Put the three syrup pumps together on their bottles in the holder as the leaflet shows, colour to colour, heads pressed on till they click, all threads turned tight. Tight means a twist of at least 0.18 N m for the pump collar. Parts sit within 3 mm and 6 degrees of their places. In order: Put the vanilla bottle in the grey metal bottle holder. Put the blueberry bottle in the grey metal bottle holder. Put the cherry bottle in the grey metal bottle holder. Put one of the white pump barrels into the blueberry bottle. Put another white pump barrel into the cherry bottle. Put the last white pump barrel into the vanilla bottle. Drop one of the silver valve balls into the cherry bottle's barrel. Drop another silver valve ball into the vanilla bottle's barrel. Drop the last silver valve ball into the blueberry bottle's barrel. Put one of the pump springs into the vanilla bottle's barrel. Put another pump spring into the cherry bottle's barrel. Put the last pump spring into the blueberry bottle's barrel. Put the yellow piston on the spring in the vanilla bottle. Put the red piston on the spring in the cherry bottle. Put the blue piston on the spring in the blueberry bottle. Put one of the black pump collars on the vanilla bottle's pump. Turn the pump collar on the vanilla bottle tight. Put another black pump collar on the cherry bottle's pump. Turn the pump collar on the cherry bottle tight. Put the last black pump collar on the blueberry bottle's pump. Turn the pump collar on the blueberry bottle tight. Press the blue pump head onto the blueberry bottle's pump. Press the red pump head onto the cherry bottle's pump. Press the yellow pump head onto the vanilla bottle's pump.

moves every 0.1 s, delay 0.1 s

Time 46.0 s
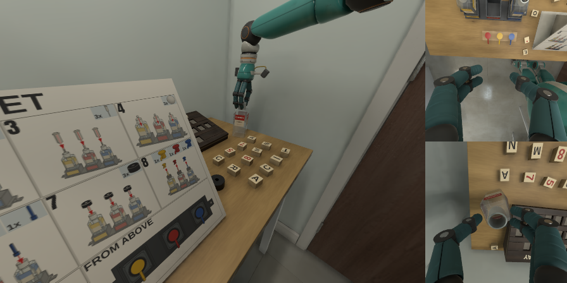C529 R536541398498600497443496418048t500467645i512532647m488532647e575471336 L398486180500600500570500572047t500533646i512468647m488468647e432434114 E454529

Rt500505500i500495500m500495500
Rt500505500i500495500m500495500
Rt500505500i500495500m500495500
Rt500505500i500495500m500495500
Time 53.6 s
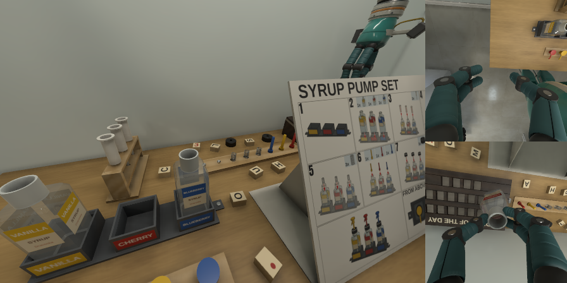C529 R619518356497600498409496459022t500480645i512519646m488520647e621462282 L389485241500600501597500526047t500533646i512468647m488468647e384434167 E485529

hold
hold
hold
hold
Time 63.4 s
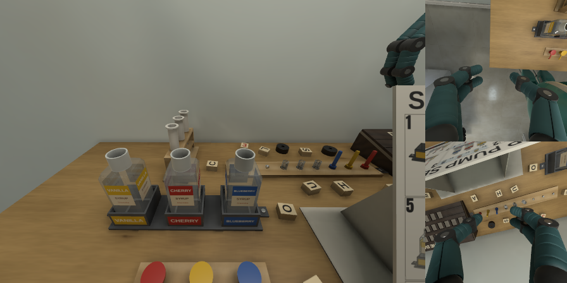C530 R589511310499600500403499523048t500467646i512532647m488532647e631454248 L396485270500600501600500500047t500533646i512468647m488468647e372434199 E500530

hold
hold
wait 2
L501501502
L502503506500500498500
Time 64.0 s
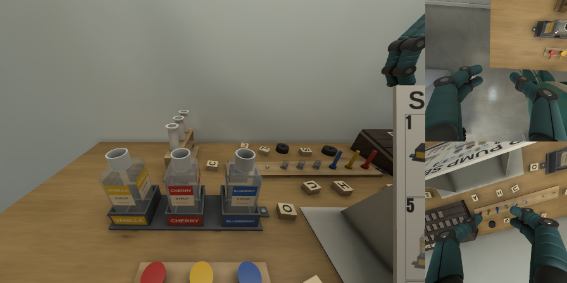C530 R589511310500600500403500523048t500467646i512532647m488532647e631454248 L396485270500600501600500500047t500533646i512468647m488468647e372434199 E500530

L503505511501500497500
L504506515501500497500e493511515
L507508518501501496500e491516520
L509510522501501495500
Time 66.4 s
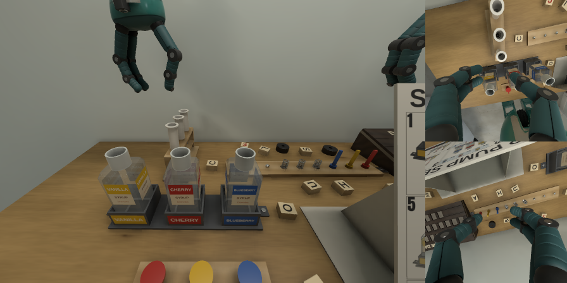C530 R589511310500600500403500523048t500467646i512532647m488532647e631454248 L474514327503600498597496476047t500533646i512468647m488468647e411456283 E500530

L515503501502502502500
L509502500
L504501500
hold
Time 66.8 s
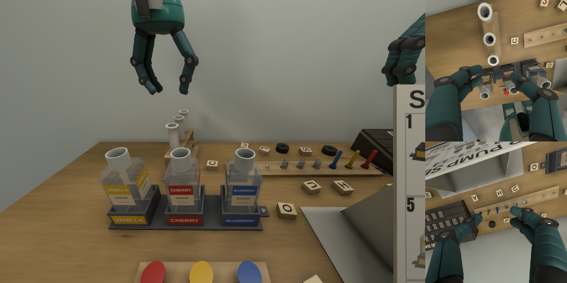C530 R589511310500600500403500523048t500467646i512532647m488532647e631454248 L480515327500600500596500473047t500533646i512468647m488468647e418456286 E500530

hold
L500506500501500501500t500497500i500503500m500503500
L500514500501500502500t500494499i500504499m500504499
L501523500500500503500t500497500i500503500m500503500
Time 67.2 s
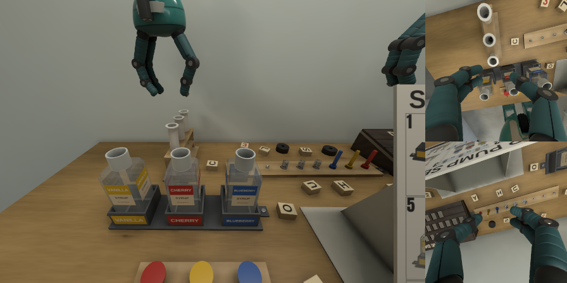C530 R589511310500600500403500523048t500467646i512532647m488532647e631454248 L480517327499600501596501473045t500532646i512469647m488469647e418456286 E500530

L501528500501500503500t500493498i500506499m500506499
L500526500501500502500t500501500i500500501m500500501
L500519500501500502500i500499500m500499500
L500511500t500503501
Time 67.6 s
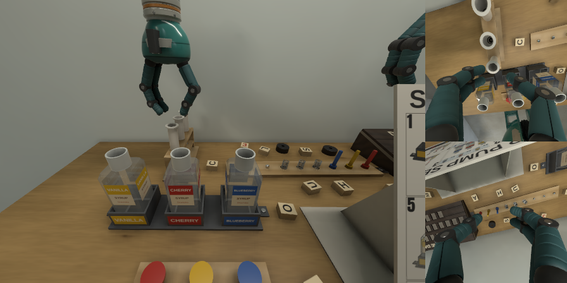C530 R589511310500600500403500523048t500467646i512532647m488532647e631454248 L480528327495600501596505473037t500527645i512473647m488473647e420461287 E500530

L500505500500500500500i500499500m500499500
hold
hold
hold
L498508501
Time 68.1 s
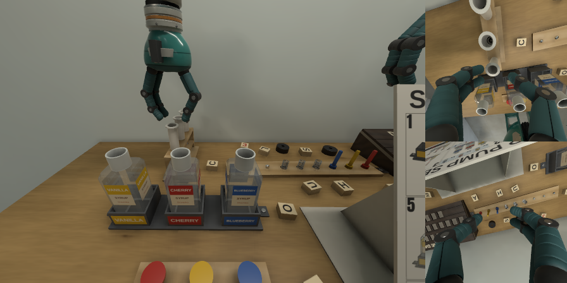C530 R589511310500600500403500523048t500467646i512532647m488532647e631454248 L480530327495600502596505473041t500530645i512471647m488471647e420463287 E500530

L496516502
L497519502
L499517501500500499500
L500511500
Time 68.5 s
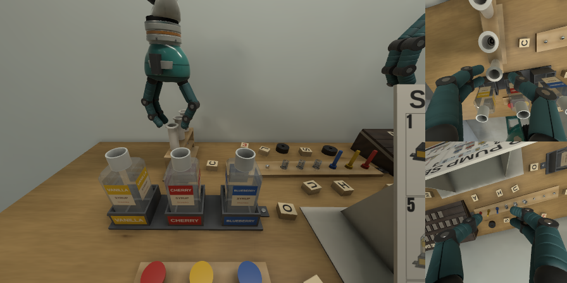C530 R589511310500600500403500523048t500467646i512532647m488532647e631454248 L479535328495600501596505473041t500530645i512471647m488471647e420466287 E500530

L500505500
hold
hold
hold
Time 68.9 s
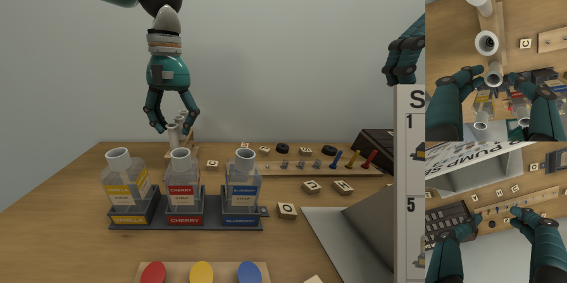C530 R589511310500600500403500523048t500467646i512532647m488532647e631454248 L479539328496600501596505473041t500530645i512471647m488471647e420468287 E500530

Lt500495500i500505500m500505500
hold
Lt500495500i500505500m500505500
Lt500495500i500505500m500505500
Lt500495500i500505500m500505500
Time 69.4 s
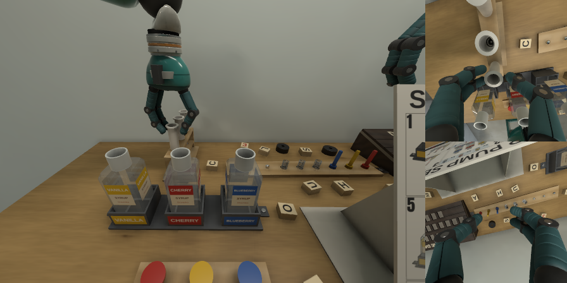C530 R589511310500600500403500523048t500467646i512532647m488532647e631454248 L479538328496600501596505473031t500525645i512476647m488476647e420468287 E500530

Lt500495500i500505500m500505500
Lt500495500i500505500m500505500
Lt500495500i500505500m500505500
Lt500495500i500505500m500505500
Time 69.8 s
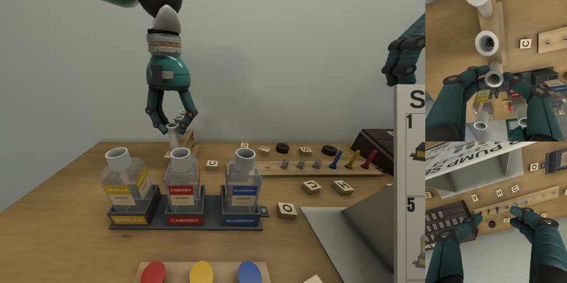C530 R589511310500600500403500523048t500467646i512532647m488532647e631454248 L479538328496600501596505473020t500519645i512482647m488482647e420468287 E500530

Lt500495500i500505500m500505500
Lt500498499i500502499m500502499
L500500500t500494497i500505498m500505498
Lt500489495i500509496m500509496
Lt500487494i500510496m500510496
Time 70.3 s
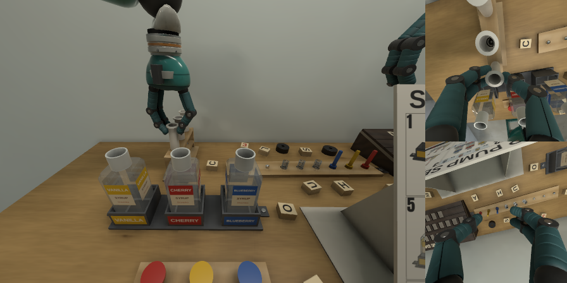C530 R589511310500600500403500523048t500467646i512532647m488532647e631454248 L479538328496600501596505473016t500517645i512484647m488484647e420468287 E500530

L500496500t500488495
L500490500
L500480500
L500470500
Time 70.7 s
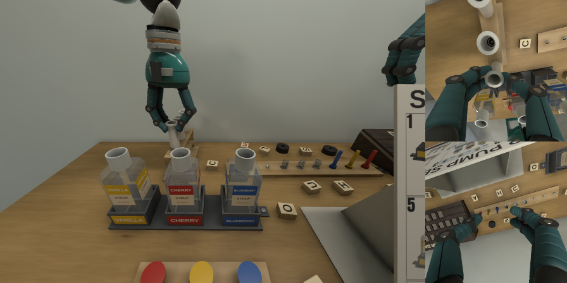C530 R589511310500600500403500523048t500467646i512532647m488532647e631454248 L479536328496600501596505473013t500515645i512485646m488485646e419466287 E500530

L502460498
L505453495
L514456488e508474499
L526466479
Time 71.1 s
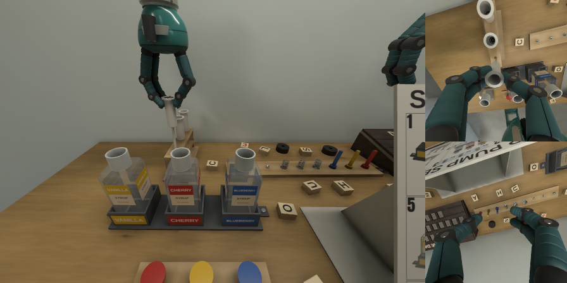C530 R589511310500600500403500523048t500467646i512532647m488532647e631454248 L480520327496600502596504473013t500515645i512485646m488485646e419458286 E500530

L535475472499500501500
L538478469
L539479468
L538479468
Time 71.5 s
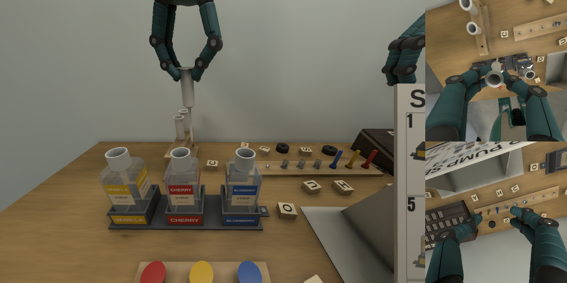C530 R589511310500600500403500523048t500467646i512532647m488532647e631454248 L494507316495600501596505473013t500515645i512485646m488485646e428450287 E500530

L538480469
L537482470
L530490475
L520503483500500500500
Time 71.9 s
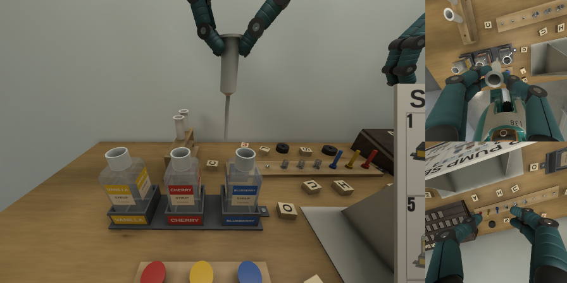C530 R589510310500600500403500523048t500467646i512532647m488532647e631454248 L511498302495600501596505473013t500515645i512485646m488485646e441444287 E500530

L510509492
L503507498
hold
hold
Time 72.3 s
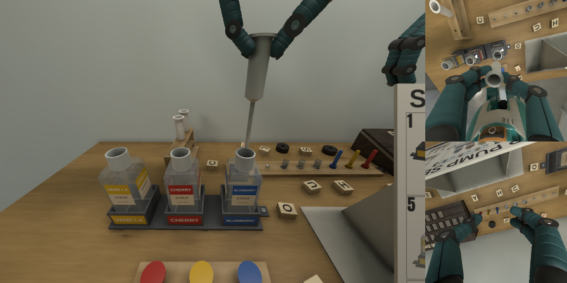C530 R589511310500600500403500523048t500467646i512532647m488532647e631454248 L517500297495600501596505474013t500515645i512485646m488485646e445444287 E500530

L500500500
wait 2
L500506502
L500514503501500500500
L500523502
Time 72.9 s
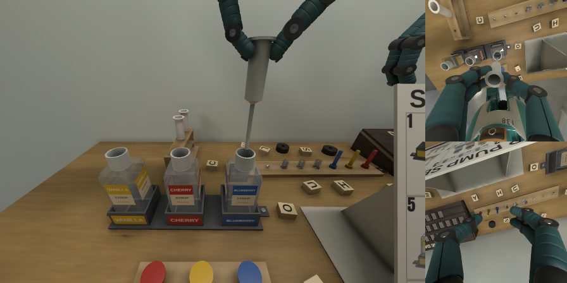C530 R589510310500600500403500523048t500467646i512532647m488532647e631454248 L516501298495600501596505473013t500515645i512485646m488485646e445445287 E500530

L500528500501500499500
L500531499
L500532500e501513503
L500532500
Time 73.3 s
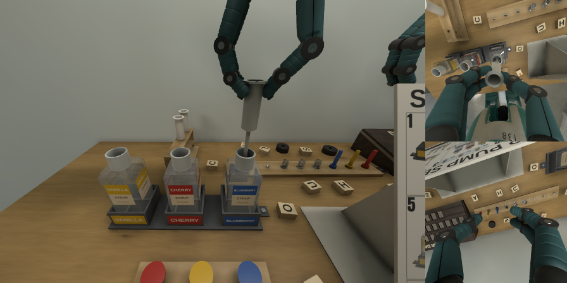C530 R589511310500600500403500523048t500467646i512532647m488532647e631454248 L516512298496600502596505474013t500515645i512485646m488485646e445451289 E500530

L500531499
L500529500
L500526500
L501520500
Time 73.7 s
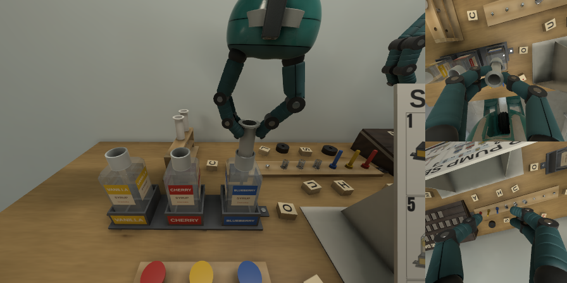C530 R589510310500600500403500523048t500467646i512532647m488532647e631454248 L516526298496600503596505473013t500515645i512485646m488485646e445457290 E500530

L500514500
L500507500
L500503500
hold
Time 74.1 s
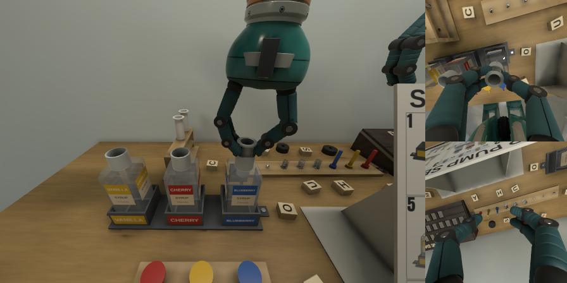C530 R589510310500600500403500523048t500467646i512532647m488532647e631454248 L517533298496600503596505474013t500515645i512485646m488485646e446461291 E500530

hold
L500501500t500494498i500505498m500505498
L500500500t500499500i500500501m500500501
Lt500502500i500498500m500499500
L500499500t500503500i500497500m500497500
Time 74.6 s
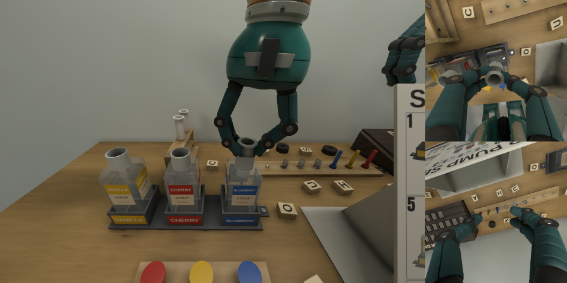C530 R589511310500600500403500523048t500467646i512532647m488532647e631454248 L517533298496600503596505473015t500516645i512484646m488484646e446461291 E500530

L499492500t500503500i500496500m500496500
L497484503500499500500t500508500i500492500m500491500
L489481514500494500500t500510500i500490500m500490500
L479483526500490500500t500509500
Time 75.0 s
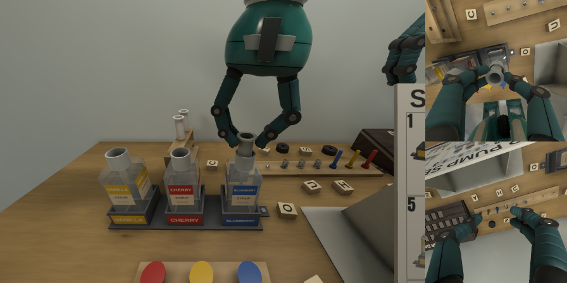C530 R589510310500600500403500523048t500467646i512532647m488532647e631454248 L516528299496600503597505475026t500522645i512479646m488478646e445459290 E500530

L472490535500488500500
L468496539499487500500i500497500
L467499541499486500500
L467500541500486501500t500501500m500499500
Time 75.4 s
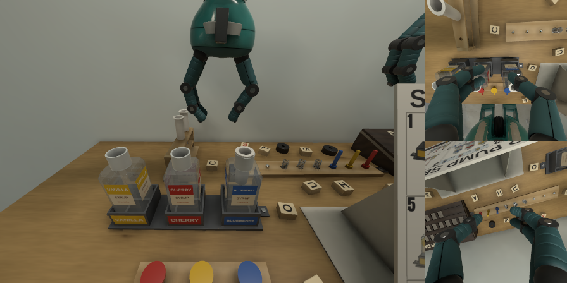C530 R589511310500600500403500523048t500467646i512532647m488532647e631454248 L503524315496600501600504494040t500529645i512472646m488472646e436457290 E500530

L467500540500487501500
L467499540500487500500
L468501540500487500500
L470505536500488500500
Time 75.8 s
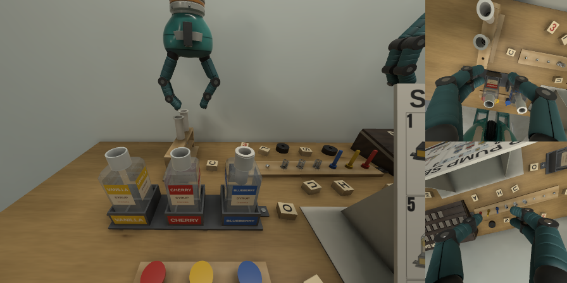C530 R589510310500600500403500523048t500467646i512532647m488532647e631454248 L488524333495600499599505515041t500530645i512471646m488472646e431459289 E500530

L480510525500491500500
L490514513500495500500
L497511505501498501500
L499505501
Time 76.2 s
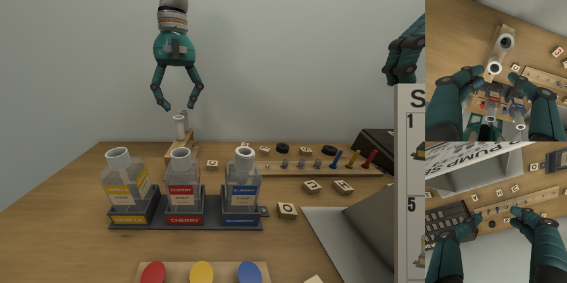C530 R589511310500600500403500523048t500467646i512532647m488532647e631454248 L480529342496600498596505526041t500530645i512471646m488472646e431463290 E500530

hold
hold
hold
L500509500
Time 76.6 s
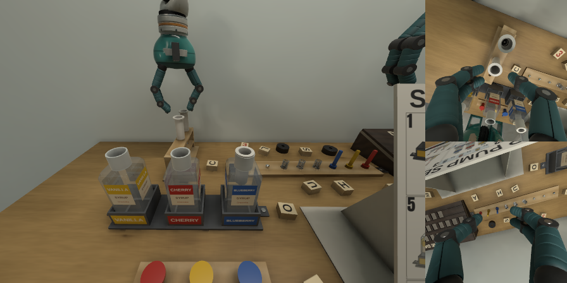C530 R589510310500600500403500523048t500467646i512532647m488532647e631454248 L480529342495600499596505526041t500530645i512471646m488472646e431463290 E500530

L499517501500500499500
L499520500
L499517500
L500511500
